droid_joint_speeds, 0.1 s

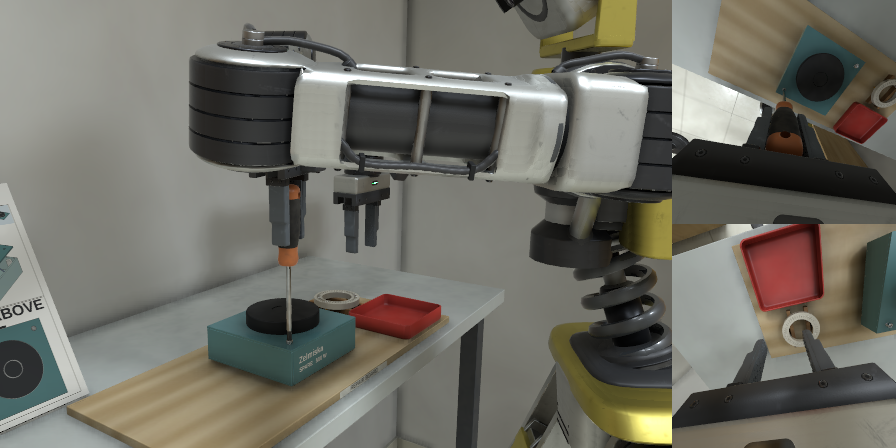R joints 105 80 -107 134 -90 87 -100, 308 -295 134, 0 0 -100, 45 89 0, 51. L joints 93 17 -79 103 96 -100 -106, 372 9 214, 0 0 -100, -23 -97 0, 33. Torso joints 413. Base. Camera 220 721 368, 13 -97 -19, -99 -13 0

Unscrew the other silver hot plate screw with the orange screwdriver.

[0.01, 0.00, 0.00, 0.01, 0.00, 0.01, 0.01, 0.54, 0.03, 0.01, -0.03, 0.02, 0.02, 0.03, 2.15, 0.79, -0.001, 0.000, 0.000, 0.00]
